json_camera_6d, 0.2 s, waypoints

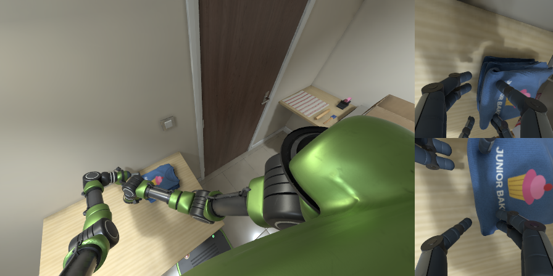R -376 347 828, 9 40 91, 83 -54 16, 42, tips 0 -30 146, 12 29 147, -12 29 147. L -451 281 882, 32 48 81, 76 -65 8, 42, tips 0 30 146, 12 -29 147, -12 -29 147. Base. Camera 1817, 0 -63 -78
{"right": {"position": [-0.376, 0.347, 0.828], "rotation": [-0.556, -0.741, 0.377, 0.827, -0.539, 0.158], "gripper": 0.042, "thumb": [0.000, -0.030, 0.146], "index": [0.012, 0.029, 0.147], "middle": [-0.012, 0.029, 0.147]}, "left": {"position": [-0.451, 0.281, 0.882], "rotation": [-0.567, -0.589, 0.575, 0.758, -0.646, 0.085], "gripper": 0.042, "thumb": [0.000, 0.030, 0.146], "index": [0.012, -0.029, 0.147], "middle": [-0.012, -0.029, 0.147]}, "base": [0.000, 0.000, 0.000]}

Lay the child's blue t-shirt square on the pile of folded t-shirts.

{"right": {"position": [-0.376, 0.344, 0.824], "rotation": [-0.554, -0.740, 0.380, 0.829, -0.534, 0.168], "gripper": 0.042, "thumb": [0.000, -0.030, 0.146], "index": [0.012, 0.029, 0.147], "middle": [-0.012, 0.029, 0.147]}, "left": {"position": [-0.452, 0.277, 0.877], "rotation": [-0.567, -0.589, 0.576, 0.758, -0.646, 0.085], "gripper": 0.042, "thumb": [0.000, 0.030, 0.146], "index": [0.012, -0.029, 0.147], "middle": [-0.012, -0.029, 0.147]}, "base": [0.000, 0.000, 0.000]}
